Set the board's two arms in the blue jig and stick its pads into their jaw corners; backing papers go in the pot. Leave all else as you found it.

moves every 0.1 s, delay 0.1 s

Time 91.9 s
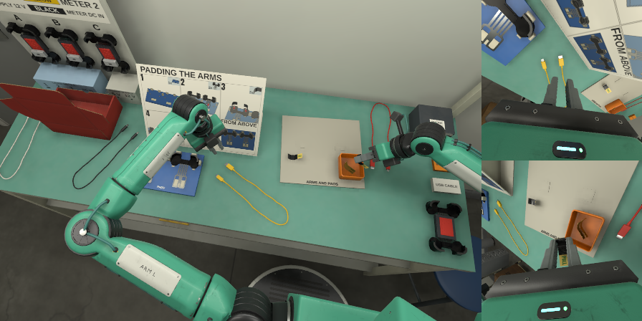C567 R592718345448585510582547532017e693685282 L479713352527596495583480552016e414669277

R531496497492514510500e520505477 L534494494506522494500
R531495497491514510500 L534494494506523494500e509494513
R529496497491513510500 L533495494507522494500e510494513
R528495497492512510500 L533492495508522494500
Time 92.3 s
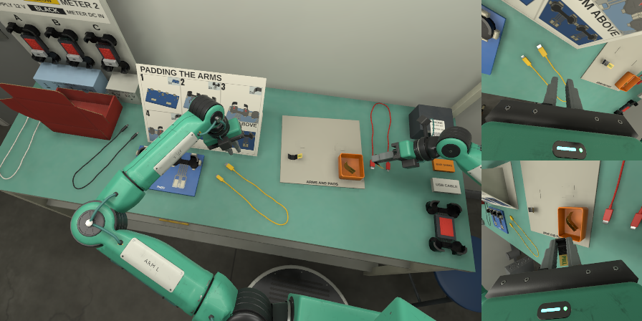C567 R604716344438578511579561509017e702688271 L493712350532594493593470520016e417667282

R525497497492510508500 L533494494507522494500
R519496498494508506500 L533494494507522494500
R511498499496505504500 L532494494508521494500
R505499499 L532494494508521494500
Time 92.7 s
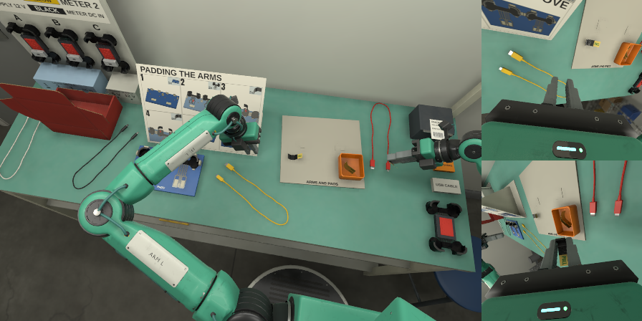C567 R615714344431572513571570490017e708690263 L507709349537593493591462485016e421665288

L533494494509521494500
L533494494509521493500e514494515
L532494494509521493500e514496515
L533493494510521493500e515498516
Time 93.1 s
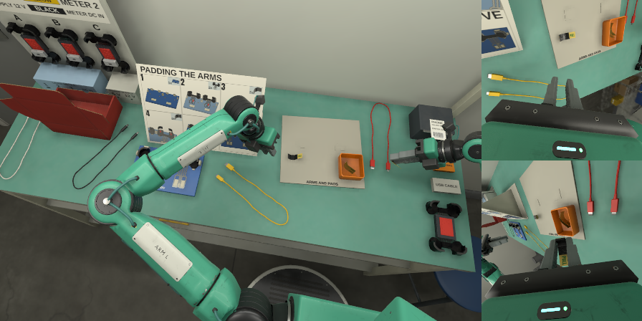C567 R616714344430571513570571487017e709690262 L521707347542590492578459453016e425664293

L533495494510521493500e516501517
L532494494510521494500e516499516
L533494494510520494500
L533494494510520493500
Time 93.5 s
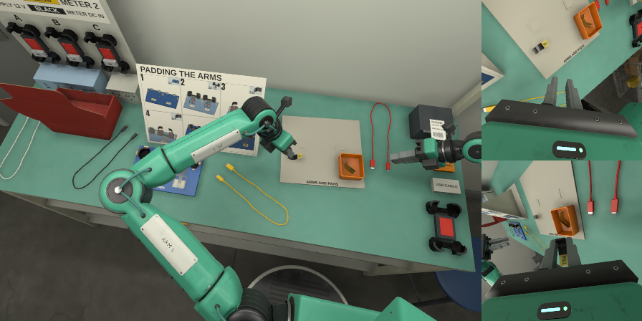C567 R616714344431571513570571487017e709690262 L535705345547588491556462426016e431663300

L533494494511520493500
L532494494511520493500
L532494494512520493500
L532494495512519493500e519501515
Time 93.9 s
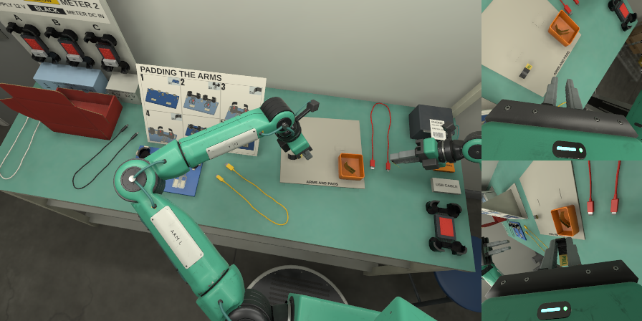C567 R616714344431571513570571487017e709690262 L549702344552585490528472408016e438663307

L533494495512519493500e520501515
L533494494512519493500e521502515
L532494494512519492500e521504514
L532493494513519492500
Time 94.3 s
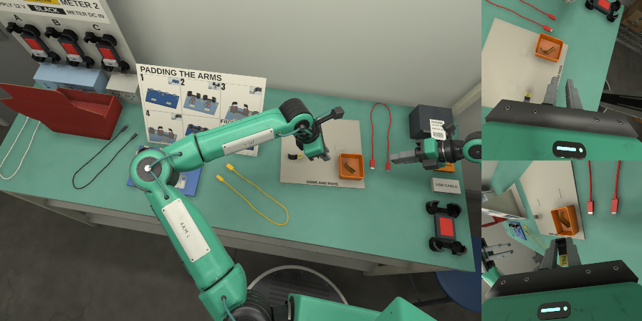C567 R616714344430571513570571487017e709690262 L563700342557582489498488401016e446664313

L532494494513518493500
L533494494514518493500
L532494494514518492500
L532494494514518492500
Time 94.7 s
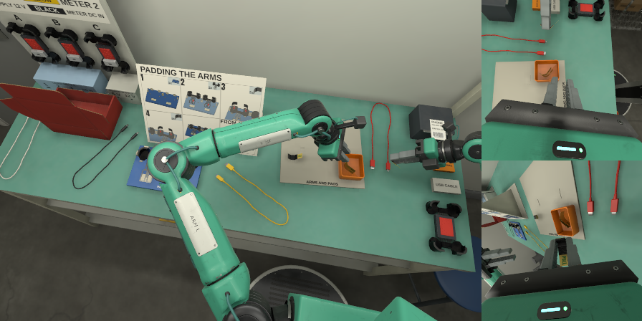C567 R616714344430571513570571487017e709690262 L577698341561578489471509405016e455665319

L532493495514518492500
L531495494514518493500
L531497494514517493500e525505510
L531500494514515493500
